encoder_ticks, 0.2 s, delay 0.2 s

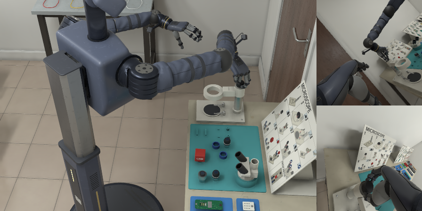R joints 84 15 -106 56 70 -100 138, 635 -218 969, 1 0 -100, -10 -100 0, 28, tips 12 25 124, 24 68 125, 6 68 125, -11 43 56, -22 42 51. L joints 49 36 -49 70 129 -52 -82, 629 109 1031, 22 -61 -76, -19 74 -65, 96, tips 15 12 123, 21 -106 124, 4 -106 125, -13 -107 122, -28 -104 102. Torso joints 791. Base. Camera -678 -1184 2255, 48 57 -66, 75 -66 -3
3009,2219,842,2686,2846,909,3622,28,12,25,124,24,68,125,6,68,125,-11,43,56,-22,42,51,2603,2460,1494,2847,3510,1456,1120,96,15,12,123,21,-106,124,4,-106,125,-13,-107,122,-28,-104,102,791,0,0,2048

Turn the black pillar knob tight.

3002,2198,855,2637,2861,885,3641,13,19,44,119,22,58,122,6,61,122,-11,44,56,-21,42,51,2603,2460,1494,2845,3511,1454,1118,96,15,12,123,21,-106,124,4,-106,125,-13,-107,122,-28,-104,102,792,0,0,2048
